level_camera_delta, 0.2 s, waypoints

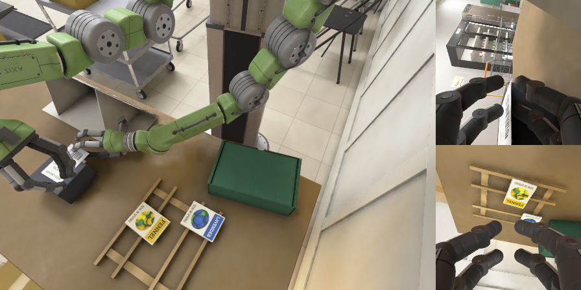R -327 439 200, 53 81 -26, 28 12 95, 13, tips 19 -14 147, 18 15 147, -18 14 147, -18 -14 147. L -425 600 385, -100 8 -3, 8 99 14, 10, tips 18 14 147, 18 -13 146, -18 -13 146, -18 13 146. Base. Camera 1460, 0 84 54, 100 0 0

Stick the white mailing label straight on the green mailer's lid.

R500500500500500501499t500499501i500500500m500500500r500500500 L500500500501500499493t500498500i500503500m500503500r500497500 B500500500
